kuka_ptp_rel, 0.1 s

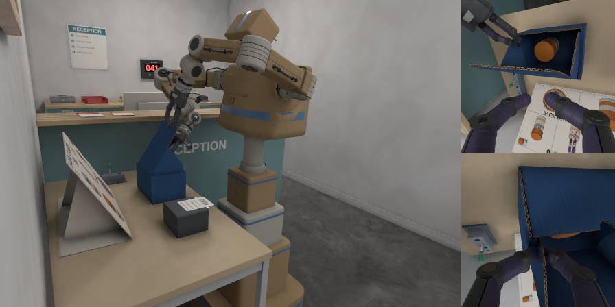R joints 93 24 -136 130 -21 -73 70, 403 -146 130, 74 22 -64, -11 97 21, 0, tips 0 -6 145, 0 7 147. L joints 109 14 -91 91 -65 11 79, 441 6 310, 19 -43 -88, 13 90 -42, 16, tips 0 16 146, 0 -16 146. Torso joints 555. Base. Camera 872 1028 494, -56 -79 -26, -82 57 4

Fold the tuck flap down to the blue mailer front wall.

R: PTP_REL {A1 -0.06, A2 0.02, A3 0.10, A4 -0.02, A5 -0.10, A6 0.01, A7 0.01}
L: PTP_REL {A1 0.15, A2 -3.34, A3 0.57, A4 -2.86, A5 0.04, A6 0.60, A7 0.90}
L: GRIP(15.9)
